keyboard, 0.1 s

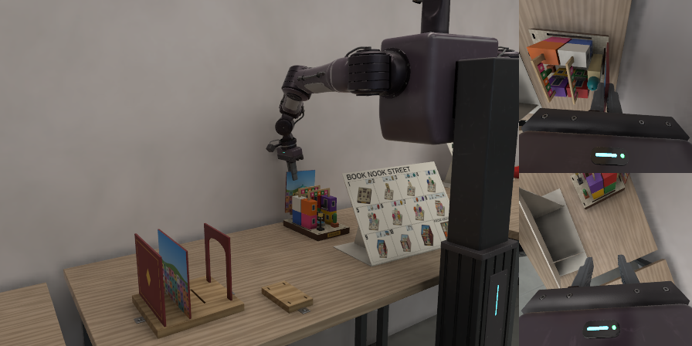R 518 169 1663, -30 95 -6, -21 0 98, 42. L 129 337 1654, 16 98 9, -52 0 86, 4. Base. Camera 532, 0 19 98, 100 2 0

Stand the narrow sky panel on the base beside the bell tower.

L> s1 x4
